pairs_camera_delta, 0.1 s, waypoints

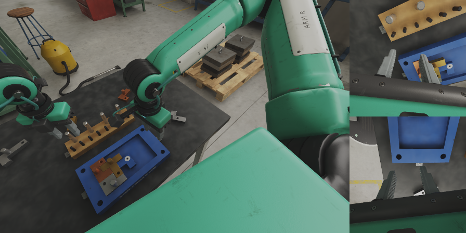R -68 49 485, -1 61 79, -79 -49 36, 45. L -352 56 486, -1 60 80, 98 -15 12, 45. Base. Camera 572, 0 -61 -79

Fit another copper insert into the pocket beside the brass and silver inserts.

R: position x=+21 y=-35 z=+53 rotation rx=+0.4 ry=-10.7 rz=-14.1 | L: position x=-65 y=-20 z=+24 rotation rx=-0.4 ry=+0.3 rz=+0.3 | base forward=+0 left=+0 turn_left=-0.1
